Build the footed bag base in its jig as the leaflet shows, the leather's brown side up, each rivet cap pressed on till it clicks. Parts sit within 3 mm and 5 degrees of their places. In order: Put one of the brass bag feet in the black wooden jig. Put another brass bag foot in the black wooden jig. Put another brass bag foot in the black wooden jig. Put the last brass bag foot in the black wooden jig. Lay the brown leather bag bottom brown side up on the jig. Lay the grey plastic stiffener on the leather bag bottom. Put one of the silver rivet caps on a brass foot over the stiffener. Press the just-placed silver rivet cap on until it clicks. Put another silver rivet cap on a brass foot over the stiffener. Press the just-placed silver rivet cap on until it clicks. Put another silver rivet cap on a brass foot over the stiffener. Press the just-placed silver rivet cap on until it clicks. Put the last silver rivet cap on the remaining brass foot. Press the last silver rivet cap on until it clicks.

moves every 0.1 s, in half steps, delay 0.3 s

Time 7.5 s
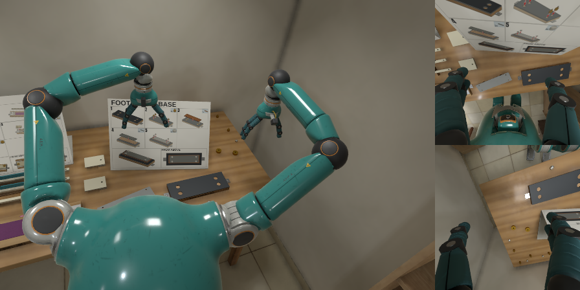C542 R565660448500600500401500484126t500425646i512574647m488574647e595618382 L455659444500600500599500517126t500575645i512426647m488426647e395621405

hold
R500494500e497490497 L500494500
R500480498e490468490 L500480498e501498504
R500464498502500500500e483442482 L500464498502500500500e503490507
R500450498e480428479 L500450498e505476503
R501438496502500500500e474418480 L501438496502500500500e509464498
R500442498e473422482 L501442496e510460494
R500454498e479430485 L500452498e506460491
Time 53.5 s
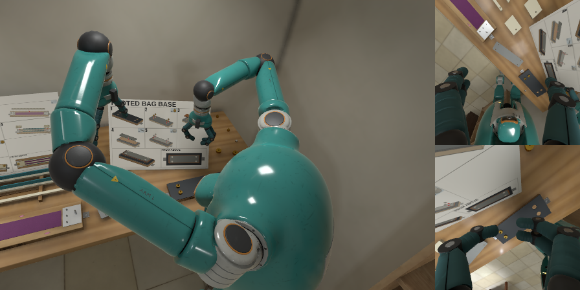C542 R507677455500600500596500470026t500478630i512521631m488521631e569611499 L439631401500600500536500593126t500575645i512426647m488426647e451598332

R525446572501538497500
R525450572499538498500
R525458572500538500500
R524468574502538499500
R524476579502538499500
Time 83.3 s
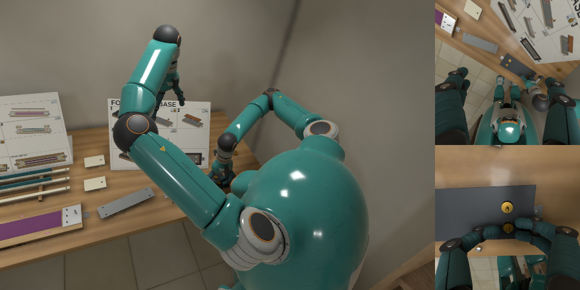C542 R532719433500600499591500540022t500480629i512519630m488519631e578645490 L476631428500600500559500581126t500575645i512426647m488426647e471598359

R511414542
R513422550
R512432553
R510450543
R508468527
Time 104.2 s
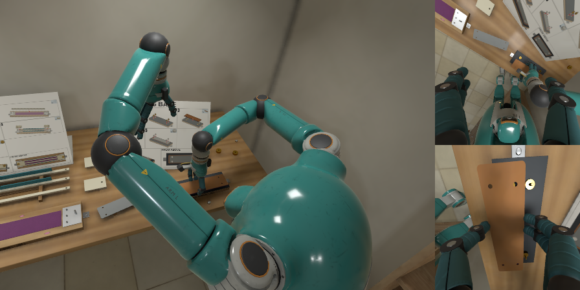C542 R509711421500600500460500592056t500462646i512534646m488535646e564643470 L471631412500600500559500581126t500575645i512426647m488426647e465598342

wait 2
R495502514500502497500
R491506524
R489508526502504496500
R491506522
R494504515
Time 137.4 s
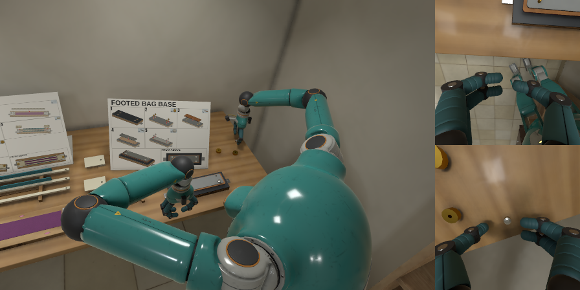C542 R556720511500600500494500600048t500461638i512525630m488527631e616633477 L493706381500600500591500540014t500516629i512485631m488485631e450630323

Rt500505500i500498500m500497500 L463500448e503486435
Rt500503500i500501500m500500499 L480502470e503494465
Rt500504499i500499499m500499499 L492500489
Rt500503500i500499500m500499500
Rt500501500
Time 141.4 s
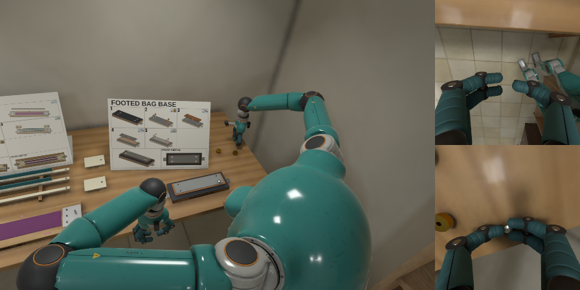C542 R556726510500600500494500600004t500487630i512508631m488508631e615636478 L477706359500600500591500541014t500516629i512485631m488485631e448625295

hold
R500494500
R500488500
R500476500
R500462500t500502499m500498499
R496438495500504500500
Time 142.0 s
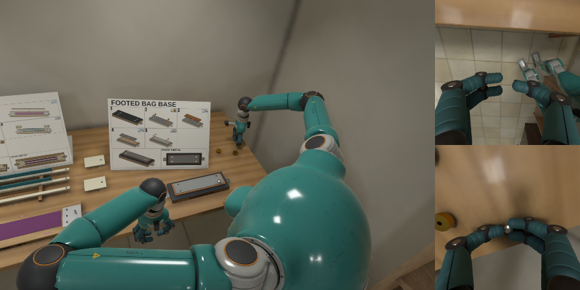C542 R556725510501600500494500600005t500487630i512509630m488509631e616636478 L477706359500600500591500541014t500516629i512485631m488485631e448625295

R494422485500508500500
R485434461500520500500
R477460437500530500500
R472482426498534501500
R473494425498536501500
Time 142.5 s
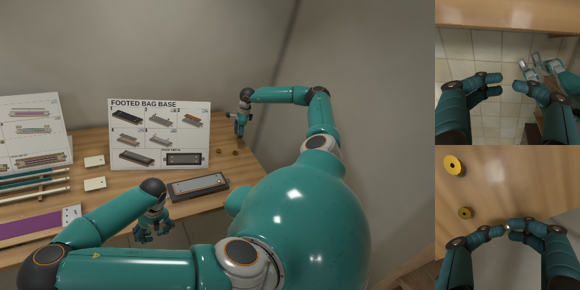C542 R555711508500600501498499600004t500487630i512509630m488508631e619630477 L477706359500600500591500541014t500516629i512485631m488485631e448625295

R473500425500538500500i500499500
R472502423500538500500i500499500
R473500428498536501500t500503500i500497500m500497500
R482500453498524501500t500505501i500496501
hold
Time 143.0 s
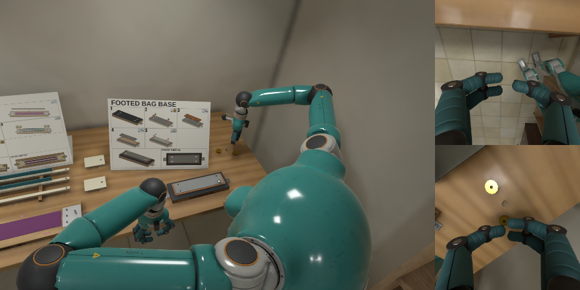C542 R548707488500600501531499595002t500489629i512508630m488507630e619627477 L477706359500600500591500541014t500516629i512485631m488485631e448625295

Rt500499500i500499500m500500501
R500500500500500500500t500500499i500499499m500499500
R495500506500498500500t500499499i500501499m500501500
R488502514t500494500i500508500m500507500
R479512526500496500500t500489501i500513500m500513500
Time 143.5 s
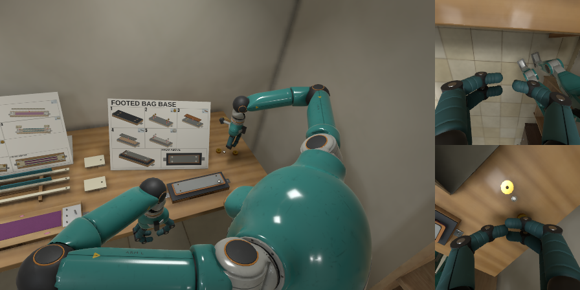C542 R545707480500600501544499590000t500492629i512504631m488505631e617628477 L477706360500600500591500541014t500516629i512485631m488485631e448625295

R474524532500492500500t500489501i500513500m500513500
R478538527
R486548515500496500500
R495544506
R500532503
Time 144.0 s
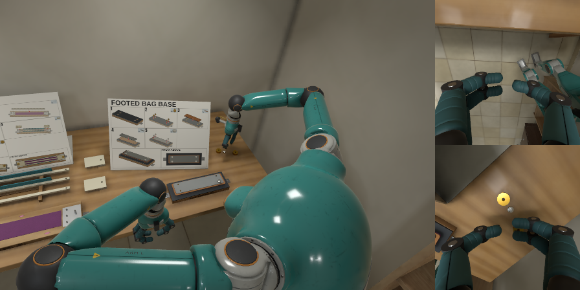C542 R541711485500600500540500592018t500481630i512516630m488516630e613631478 L477706359500600500591500541014t500516629i512485631m488485631e448625295

R500518500
R500510500
hold
hold
hold
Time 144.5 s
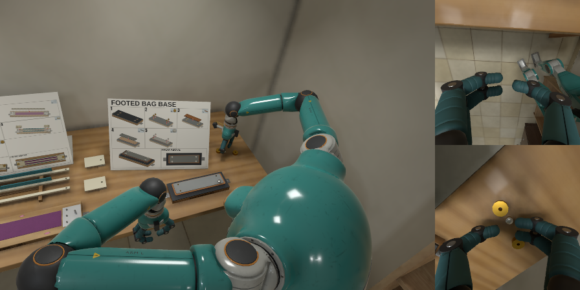C542 R540720487500600500539500592023t500479630i512519630m488519631e610637478 L477706359500600500591500541014t500516629i512485631m488485631e448625295

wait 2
R500502500
R500506500
R500510500
R500512500
R499512498
R499512498
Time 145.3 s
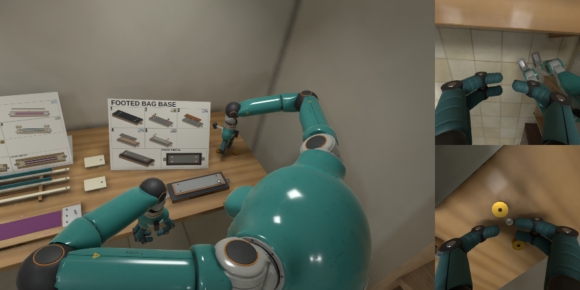C542 R540721487500600500539500592023t500479630i512519630m488519631e610637478 L477706359500600500591500541014t500516629i512485631m488485631e448625295

R500512500
R500512500
R500512500
R500512500
R500510500
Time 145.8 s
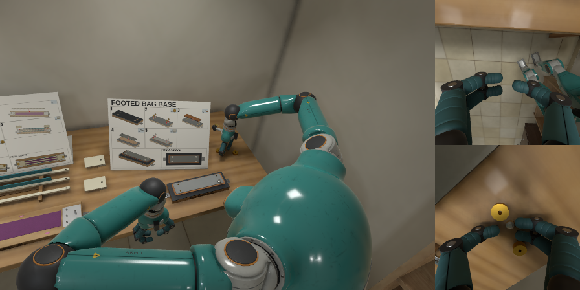C542 R539723487500600500539500592023t500479630i512519630m488519631e609639478 L477706359500600500591500541014t500516629i512485631m488485631e448625295

R500510500
R500512500
R500498500
Rt500500501
hold
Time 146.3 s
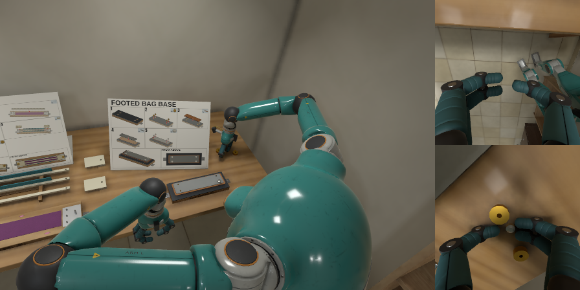C542 R539726487500600500539500592022t500480629i512519630m488519630e608640478 L477706359500600500591500541014t500516629i512485631m488485631e448625295

R500500500
hold
hold
hold
R500502500t500505499i500496500m500496500
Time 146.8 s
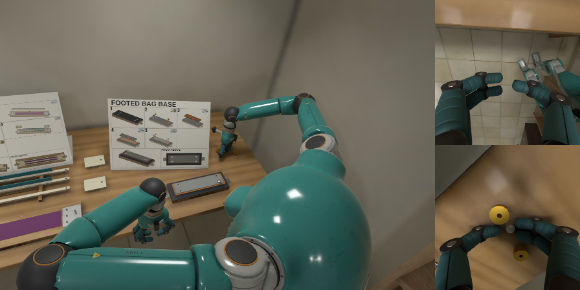C542 R539726487500600500539500592022t500480630i512519630m488519630e609640478 L477706359500600500591500541014t500516629i512485631m488485631e448625295

Rm500495500
Rt500505500i500495500m500495500
Ri500495500m500495500
Rt500502500i500495500m500495500
Rt500503500i500495500m500495500
Rt500503500i500495500m500495500
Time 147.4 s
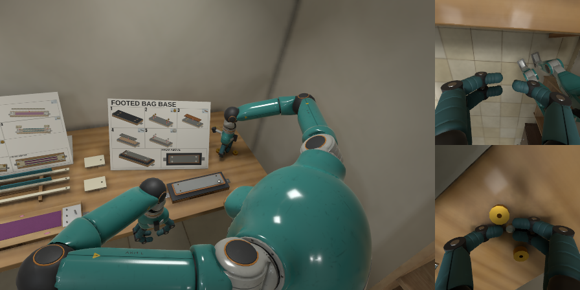C542 R539726487500600500539500592012t500485629i512514630m488514630e608640478 L477706359500600500591500541014t500516629i512485631m488485631e448625295

Rt500504500i500495500m500495500
Rt500499500i500495500m500501500
Rt500500499i500500499m500499499
Rt500501499i500500499
hold
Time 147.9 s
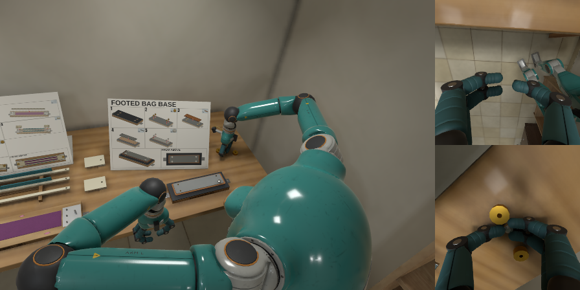C542 R539726487500600500539500592004t500487630i512508631m488509631e609640478 L477706359500600500591500541014t500516629i512485631m488485631e448625295

hold
R500494500i500499500
R500488500
R500478503
R500466500
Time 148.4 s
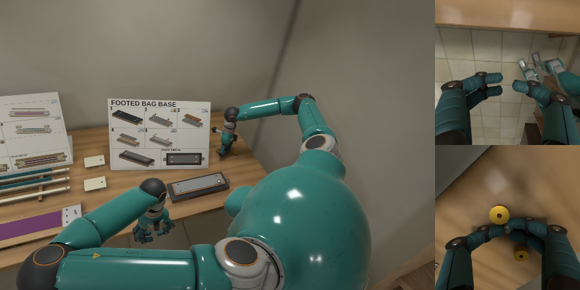C542 R539726487500600500539500592004t500487629i512508630m488509630e609640478 L477706359500600500591500541014t500516629i512485631m488485631e448625295

R499440496500502500500
R501422484499506498500
R503432460499518498500
R505456434498528501500
R504480422498534501500
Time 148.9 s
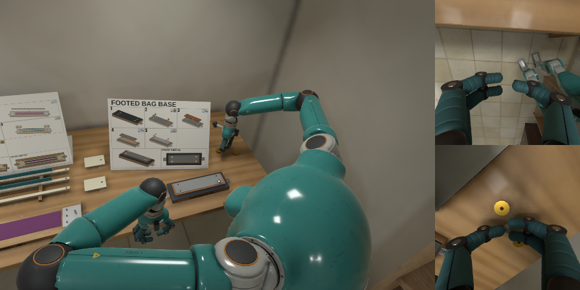C542 R539713485500600501540499591004t500487629i512508631m488509630e611634478 L477706359500600500591500541014t500516629i512485631m488485631e448625295

R500494420499536498500
R492500420499536498500
R485500421498536501500
R480500420498536501500
R474500422499536498500e451516505
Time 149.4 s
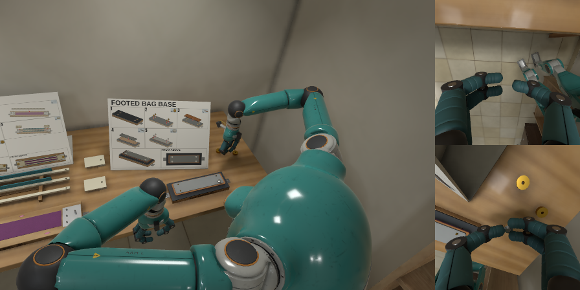C542 R540707468500600500563500578004t500487629i512508631m488509630e612631478 L478706359500600500591500541014t500516629i512485631m488485631e448625295

R471500422499536498500
R470502425499534498500
R475516434498530501500
R480530447498524501500
R490532470500514500500
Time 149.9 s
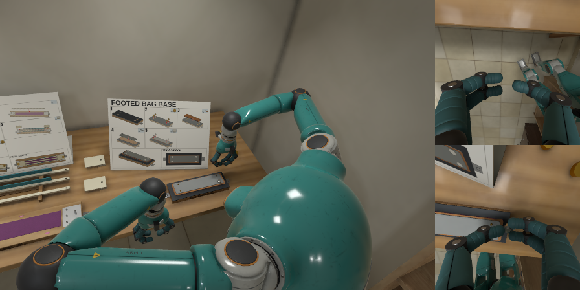C542 R534707447500600500585500553004t500487629i512508631m488509630e602636479 L477706359500600500591500541014t500516629i512485631m488485631e448625295

R496528488500506500500
R500518497
R500510500
hold
hold
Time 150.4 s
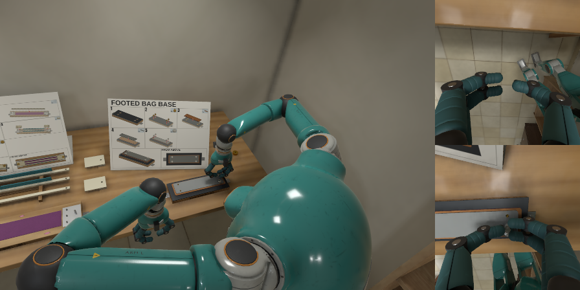C542 R531714437500600500592500540004t500487629i512508631m488509630e593644478 L477706359500600500591500541014t500516629i512485631m488485631e448625295

hold
R500500500
Ri500498499m500499500
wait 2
R498502501
R496502505
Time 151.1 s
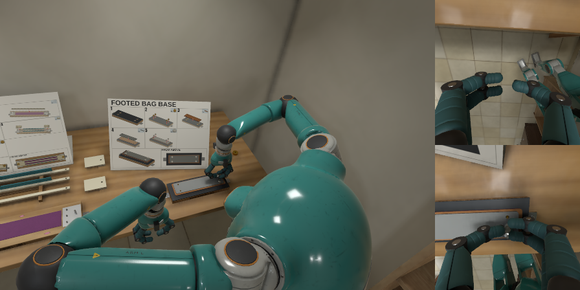C542 R530715438500600499592500540004t500487629i512508631m488509631e593644478 L477706359500600500591500541014t500516629i512485631m488485631e448625295

R496504508
R496504508
R496504508
R494502509
R496504508
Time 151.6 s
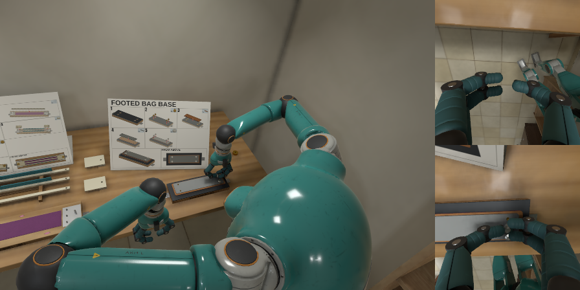C542 R530715439500600499592500540004t500487629i512508631m488509631e593645478 L477706359500600500591500541014t500516629i512485631m488485631e448625295

R498506504
R500508503
R500508500
R500510500
R500510500
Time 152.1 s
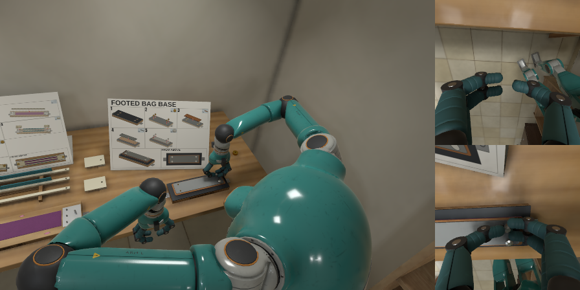C542 R529716440500600499592500540004t500487629i512508631m488509631e593645478 L477706359500600500591500541014t500516629i512485631m488485631e448625295

R500498500
hold
hold
hold
hold
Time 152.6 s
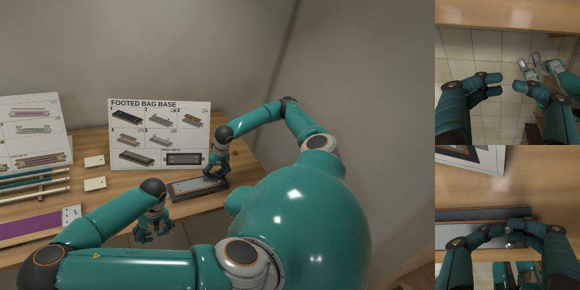C542 R529717440500600499592500540004t500487629i512508630m488509631e593645478 L478706359500600500591500541014t500516629i512485631m488485631e448625295

hold
Ri500499500
Rt500501500i500499500
Rt500499500i500501500m500501500
Rt500497500i500503500m500503500
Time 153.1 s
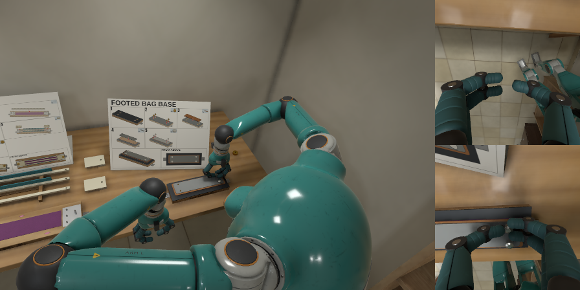C542 R529717440500600499592500540004t500487629i512508630m488509631e593645478 L477706359500600500591500541014t500516629i512485631m488485631e448625295

Rt500496500i500504500m500504500
Rt500496500i500504500m500504500
Rt500499500i500504500m500504500
Ri500503500
hold
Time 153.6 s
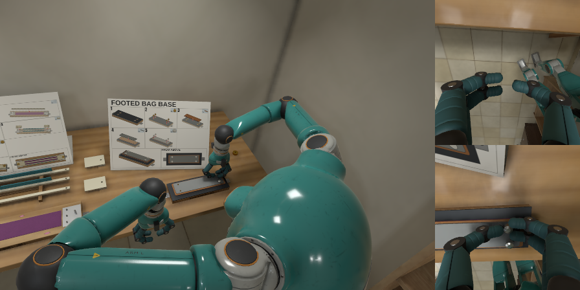C542 R529717440500600499592500540009t500485629i512510631m488511631e593645478 L477706359500600500591500541014t500516629i512485631m488485631e448625295

hold
R501496502i500501500
R504484502
R510480503
R519488506
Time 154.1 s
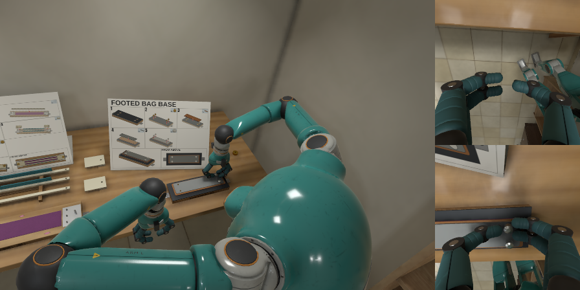C542 R529717440500600499592500540014t500484629i512514631m488515631e593645478 L477706359500600500591500541014t500516629i512485631m488485631e448625295

R522498509
R514506505
R504510502
R501510502
R501508502
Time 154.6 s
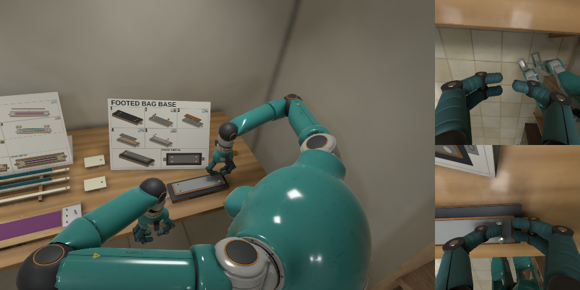C542 R533715442500600499592500540014t500484629i512515631m488515631e597643478 L478706359500600500591500541014t500516629i512485631m488485631e448625295

R501508502
R501510502
R503512500t500499502
R503512500
R503512500t500498504
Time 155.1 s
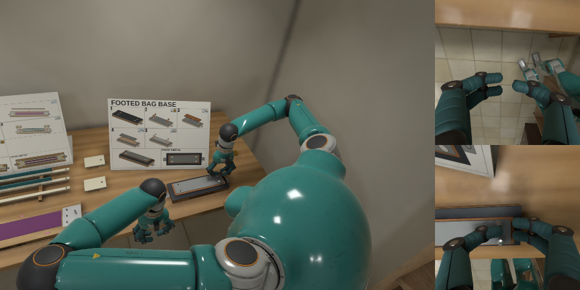C542 R532716442499600499592501540013t500485628i512515631m488515631e597643478 L477706359500600500591500541014t500516629i512485631m488485631e448625295

R504514502
R504516502t500497505
Rt500496506
hold
R505510504t500495507
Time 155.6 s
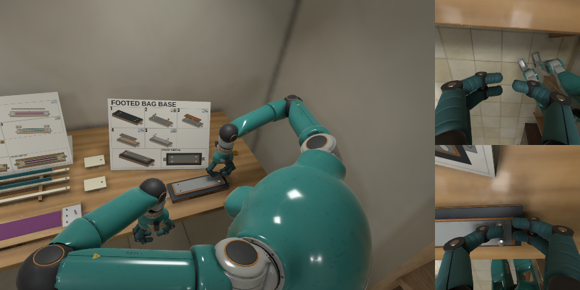C542 R532716442499600499592501540012t500486627i512515631m488515631e597644478 L477706359500600500591500541014t500516629i512485631m488485631e448625295

R505500504t500494507
R504488502t500494507
R503478500
R499476498
Rt500502497
R500496500t500503496
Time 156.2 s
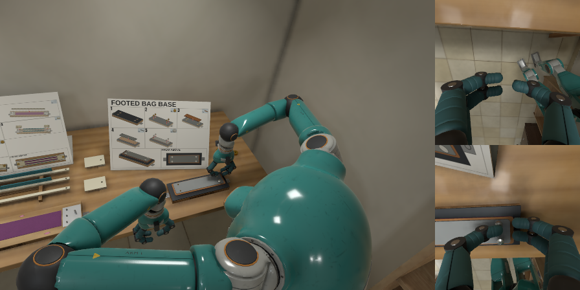C542 R533715442500600499592501540015t500483632i512515631m488515631e597643478 L478706359500600500591500541014t500516629i512485631m488485631e448625295

Rt500503496
hold
R500496500t500496499i500504500m500504500
R501482502
R509464506
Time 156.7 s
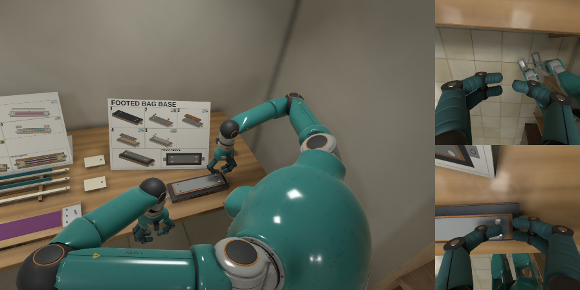C542 R533712442500600499592500540014t500484630i512515631m488515631e597641479 L477706359500600500591500541014t500516629i512485631m488485631e448625295

R524444515t500499500
R538430524
R545424529502500499500
R543432527
R530452520
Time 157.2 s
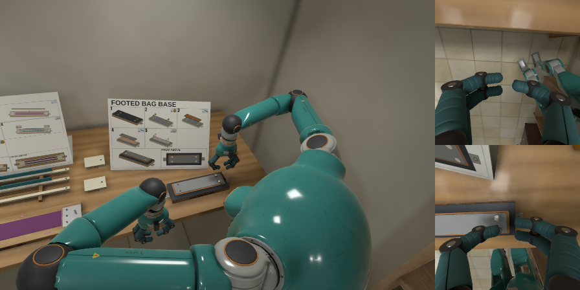C542 R536702444500600500592500540022t500480630i512519631m488519631e604633479 L477706359500600500591500541014t500516629i512485631m488485631e448625295

R518472511
R506488505
hold
R500500500
hold
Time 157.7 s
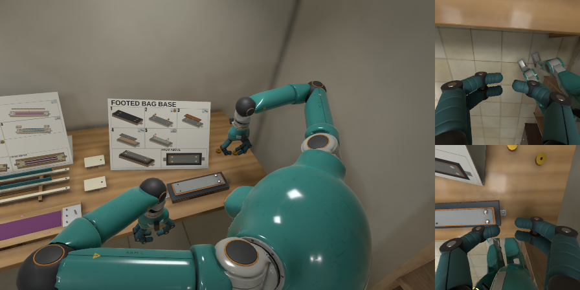C542 R544689449500600500592500540022t500480630i512519631m488519631e613625478 L477706359500600500591500541014t500516629i512485631m488485631e448625295

B502499503
B510498515
B522495532
B534493549
B542492559
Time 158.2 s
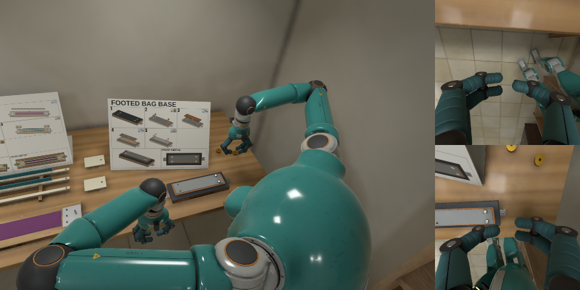C542 R544689450500600501591500541022t500480630i512519631m488519631e613624478 L477706359500600500591500541014t500516629i512485631m488485631e448625295

B544492561
B539492556
B530494544
B517496526
hold
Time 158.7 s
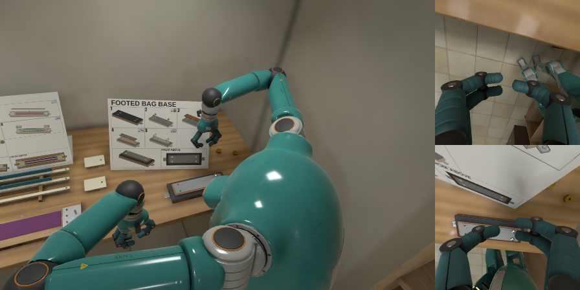C542 R510689457501600500582499557022t500480630i512519631m488519631e577625496 L462706355500600500582500558014t500516629i512485631m488485631e446625287

hold
hold
hold
hold
hold
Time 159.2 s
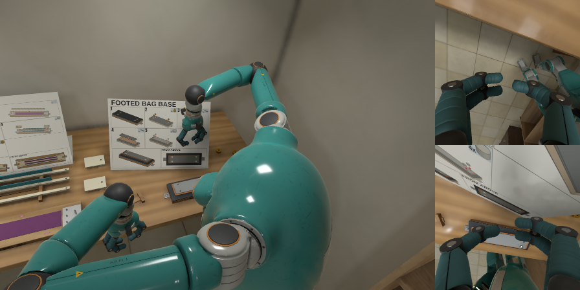C542 R499689457500600501578500563022t500480630i512519631m488519631e558624502 L458706352500600500578500563014t500516629i512485631m488485631e446625283

hold
hold
R500484500
R500462500
R500432500
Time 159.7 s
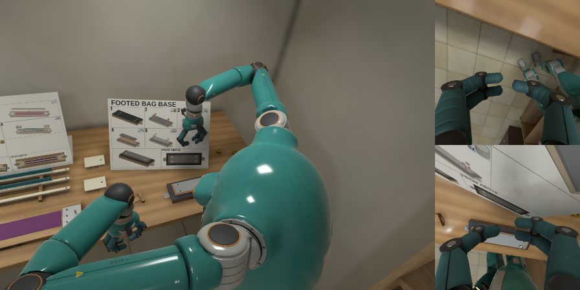C542 R499689457500600500578500563022t500480630i512519631m488519631e558625502 L458706352500600500578500563014t500516629i512485631m488485631e446625283

R500406500
R498392501
R499390503
R498396516499496498500
R495404536500492500500
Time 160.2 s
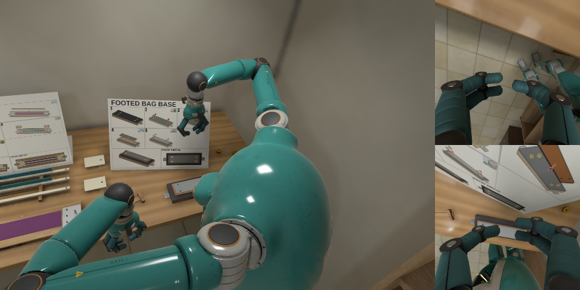C542 R499669457500600501578500563022t500480630i512519631m488519631e559617501 L458706353500600500578500563014t500516629i512485631m488485631e446625283

R494438569500486500500
R492472596500478500500
R489498610500476500500e532498500
R490510614502474499500e528498499
R491522611502474499500
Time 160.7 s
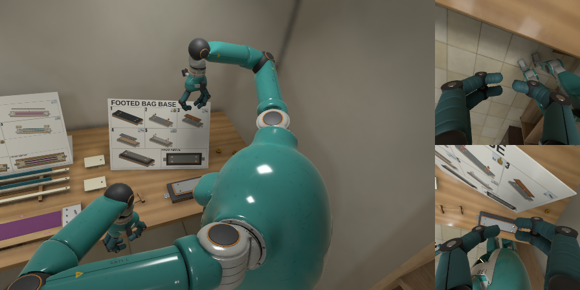C542 R498650467500600500573500569022t500480630i512519631m488519631e561612500 L458706352500600500578500563014t500516629i512485631m488485631e446625283

R492532607502474499500
R493542604503474501500
R496550601503474501500
R495556599503474501500
R494558597503474501500
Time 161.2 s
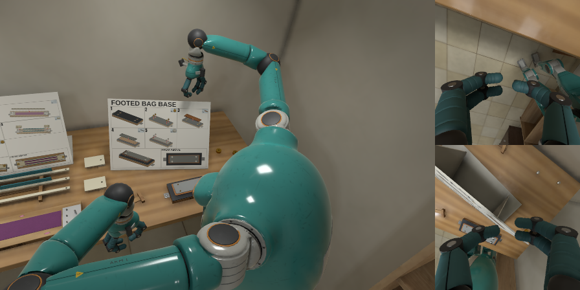C542 R495656499500600499552500585022t500480630i512519631m488519631e568614501 L457706353500600500578500563014t500516629i512485631m488485631e446625283

R494560597502476499500
R496560597502476499500
R496564590503476501500
R495566578503478501500
R497568555502484499500
